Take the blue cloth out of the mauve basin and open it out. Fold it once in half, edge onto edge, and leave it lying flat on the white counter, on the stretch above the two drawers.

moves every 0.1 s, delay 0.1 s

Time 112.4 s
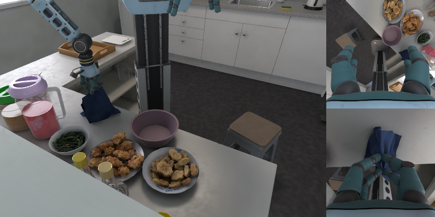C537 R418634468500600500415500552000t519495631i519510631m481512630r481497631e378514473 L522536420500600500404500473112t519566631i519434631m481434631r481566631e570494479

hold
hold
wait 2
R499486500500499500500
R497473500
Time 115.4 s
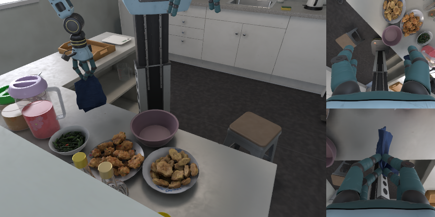C537 R415614467500600500413500549000t519495631i519510631m481512630r481497631e392486470 L522536420500600500404500473112t519566631i519434631m481434631r481566631e570494479

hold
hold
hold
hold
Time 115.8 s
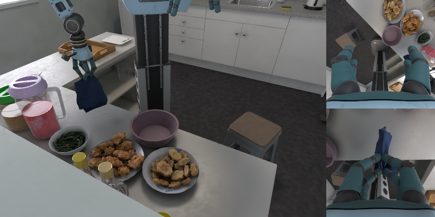C537 R415614467500600500413500549000t519495631i519510631m481512630r481497631e392486470 L522536420500600500404500473112t519566631i519434631m481434631r481566631e570494479

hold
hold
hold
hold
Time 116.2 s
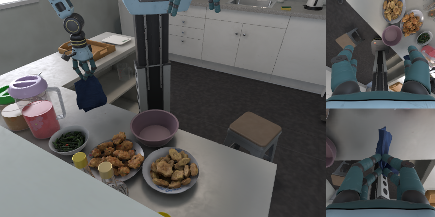C537 R415614467500600500413500549000t519495631i519510631m481512630r481497631e392486470 L522536420500600500404500473112t519566631i519434631m481434631r481566631e570494479

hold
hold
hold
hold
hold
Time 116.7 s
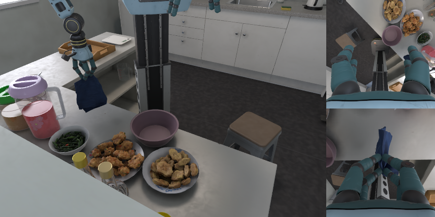C537 R415614467500600500413500549000t519495631i519510631m481512630r481497631e392486470 L522536420500600500404500473112t519566631i519434631m481434631r481566631e570494479

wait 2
Re491504507
Re482508516
Re476511523
Re476514525
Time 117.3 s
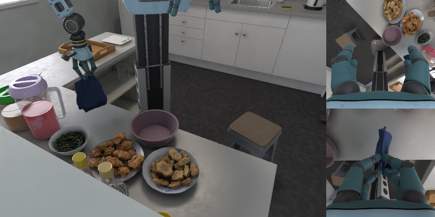C537 R415614467500600500413500550000t519495631i519510631m481512630r481497631e389487473 L522536420500600500404500473112t519566631i519434631m481434631r481566631e570494479

Re477516526
R501499502501499500500e481514523
R501499501505499498500e491507511
R500499499508500496500
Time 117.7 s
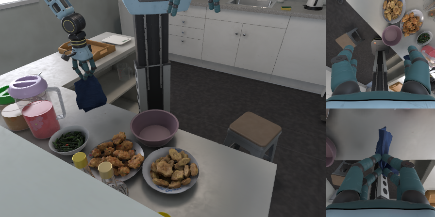C537 R415614467501600501413500549000t519495631i519510631m481512630r481497631e381492482 L522536420500600500404500473112t519566631i519434631m481434631r481566631e570494479

R499499497510500495500
R499499497510500495500
R500499498506500496500
hold
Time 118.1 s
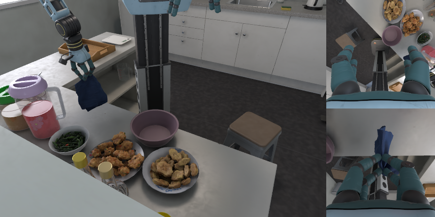C537 R414614466506599512413499549000t519495631i519510631m481512630r481497631e382492481 L522536420500600500404500473112t519566631i519434631m481434631r481566631e570494479

hold
R500499502500500500500
R501499502
hold
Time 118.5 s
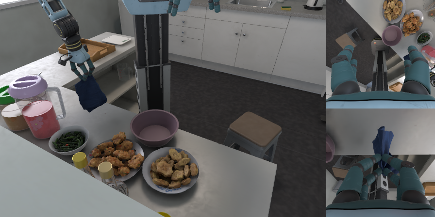C537 R414614466508599513413500549000t519495631i519510631m481512630r481497631e382492481 L522536420500600500404500473112t519566631i519434631m481434631r481566631e570494479

hold
hold
hold
Rt500502497i500488494
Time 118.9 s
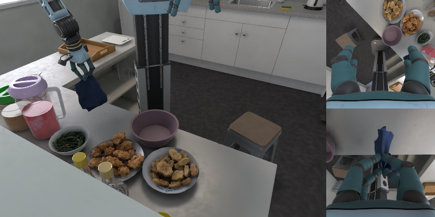C537 R414614466508599513413500549000t519495631i519510631m481512630r481497631e382492481 L522536420500600500404500473112t519566631i519434631m481434631r481566631e570494479

Rt500494500i500504500
hold
hold
hold
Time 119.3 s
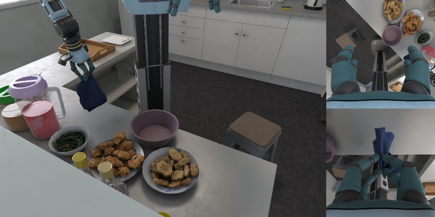C537 R414614466508599513413500549006t519490631i519512631m481512630r481497631e382492481 L522536420500600500404500473112t519566631i519434631m481434631r481566631e570494479

hold
hold
hold
hold
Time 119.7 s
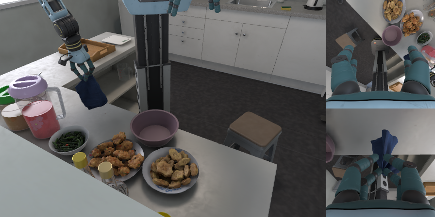C537 R414614466508599513413500549009t519489631i519514631m481512630r481497631e382492481 L522536420500600500404500473112t519566631i519434631m481434631r481566631e570494479

hold
hold
hold
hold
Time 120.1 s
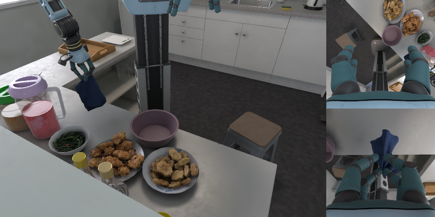C537 R414614466508599513413500549009t519489631i519514631m481512630r481497631e382492481 L522536420500600500404500473112t519566631i519434631m481434631r481566631e570494479

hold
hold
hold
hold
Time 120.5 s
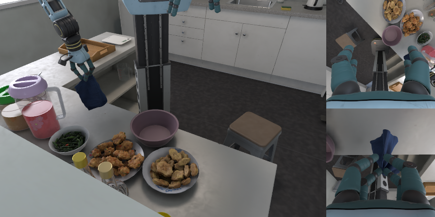C537 R414614466508599513413500549009t519489631i519514631m481512630r481497631e382492481 L522536420500600500404500473112t519566631i519434631m481434631r481566631e570494479

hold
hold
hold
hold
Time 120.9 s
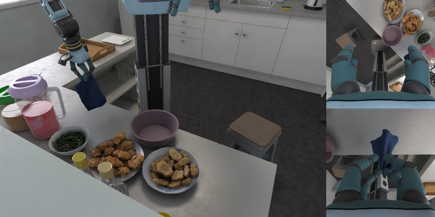C537 R414614466508599513413500549009t519489631i519514631m481512630r481497631e382492481 L522536420500600500404500473112t519566631i519434631m481434631r481566631e570494479

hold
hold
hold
R500502502
R495510504498500498500
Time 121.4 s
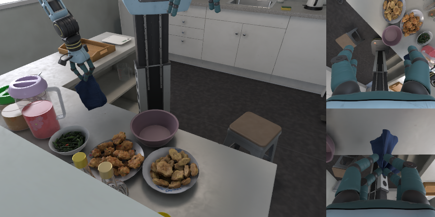C537 R414614466508599513413500549009t519489631i519514631m481512630r481497631e382492481 L522536420500600500404500473112t519566631i519434631m481434631r481566631e570494479

R490519506496500496500
R486525508493500495500
R484527509492501495500
R483528510491501495500
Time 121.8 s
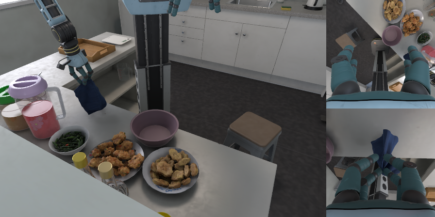C537 R411621467512599508413507549009t519489631i519514631m481512630r481497631e380495481 L522536420500600500404500473112t519566631i519434631m481434631r481566631e570494479

R482528512491501495500
R481528513491501495500
R480528514491501495500
R480528514492501494500
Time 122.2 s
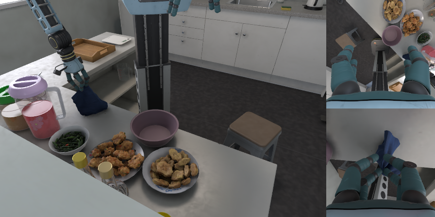C537 R404631471519598498415518549009t519489631i519514631m481512630r481497631e376503484 L522536420500600500404500473112t519566631i519434631m481434631r481566631e570494479

R480528515492500494500
R479527515492500494500
R480527515493500495500
R480527515494501495500
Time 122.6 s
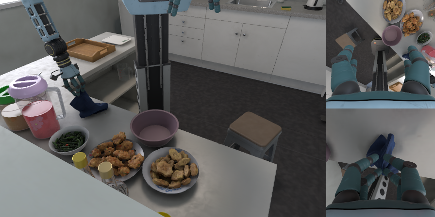C537 R397641475527596488417529547009t519489631i519514631m481512630r481497631e371512492 L522536420500600500404500473112t519566631i519434631m481434631r481566631e570494479

R480526515495501495500
R479524514496501495500
R479523513496500495500
R480523512497500495500
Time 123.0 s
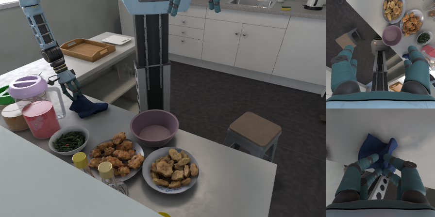C537 R390650479533592482419538546009t519489631i519514631m481512630r481497631e370522493 L522536420500600500404500473112t519566631i519434631m481434631r481566631e570494479

R480523512497500495500
R480523513497500496500
R481521512497500496500
R488514509
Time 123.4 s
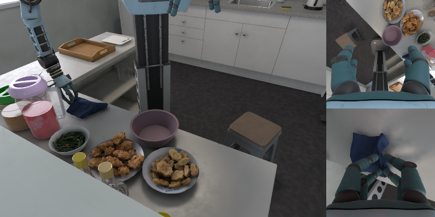C537 R382659483540589478422545544009t519489631i519514631m481512630r481497631e372533488 L522536420500600500404500473112t519566631i519434631m481434631r481566631e570494479

R495507505
hold
hold
hold
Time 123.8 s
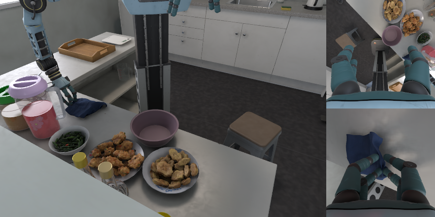C537 R380662485541588478423547543009t519489631i519514631m481512630r481497631e374539487 L522536420500600500404500473112t519566631i519434631m481434631r481566631e570494479

R500499501499500500500
hold
R503494501500500501500
R509485500501500502500
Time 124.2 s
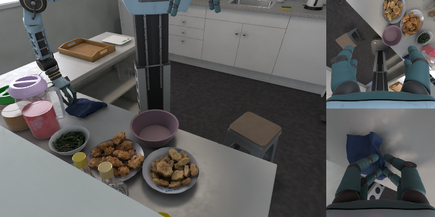C537 R380662485541588477423547543009t519489631i519514631m481512630r481497631e374539487 L522536420500600500404500473112t519566631i519434631m481434631r481566631e570494479

R514477500502500503500
R517473499502500504500
R518472500502500504500
R519473501502500504500
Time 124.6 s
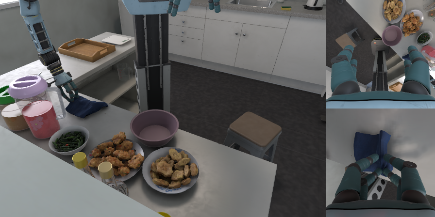C537 R384654484537591479421542544009t519489631i519514631m481512630r481497631e372530489 L522536420500600500404500473112t519566631i519434631m481434631r481566631e570494479

R521475502502500503500
R522477503502500503500
R523478503502500502500
R522479504502500503500
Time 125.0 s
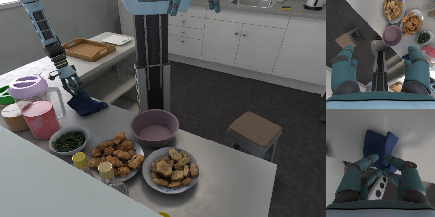C537 R391645484532593481419537545009t519489631i519514631m481512630r481497631e370519495 L522536420500600500404500473112t519566631i519434631m481434631r481566631e570494479

R518485504e500488511
R509494504499500501500
R499504502497501499500
R490512500496501499500
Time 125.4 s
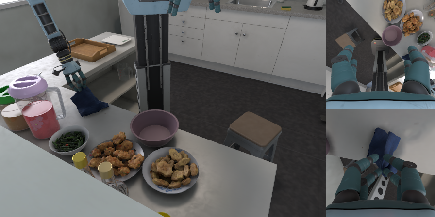C537 R396641485530594482418535546009t519489631i519514631m481512630r481497631e370514500 L522536420500600500404500473112t519566631i519434631m481434631r481566631e570494479

R485517500496501498500
R483518499495501499500
R482518499495502499500
R482518498495502499500
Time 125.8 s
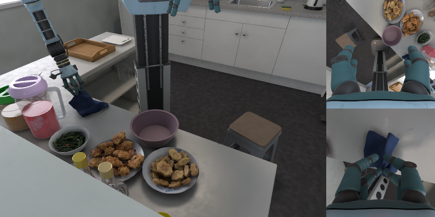C537 R391647485532592477420539545009t519489631i519514631m481512630r481497631e370519496 L522536420500600500404500473112t519566631i519434631m481434631r481566631e570494479

R482518498495502499500
R483518497495502500500
R483518496494502500500
R483518496495502500500
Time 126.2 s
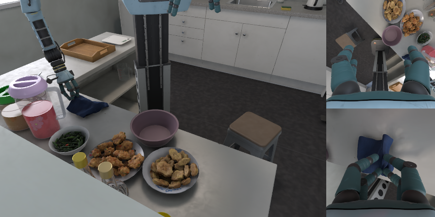C537 R384653483533590470422543544009t519489631i519514631m481512630r481497631e371527491 L522536420500600500404500473112t519566631i519434631m481434631r481566631e570494479

R483518496495502500500e506526494
R483518496495502500500e506527498
R487515498495502500500e506523499
R493509499
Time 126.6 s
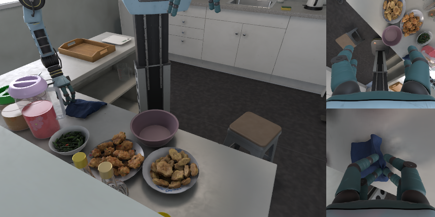C537 R378660481533587464423547543009t519489631i519514631m481512630r481497631e373536488 L522536420500600500404500473112t519566631i519434631m481434631r481566631e570494479

hold
hold
R500499501
hold
R500499501501500502500t500493500i500504500m500503500r500500496
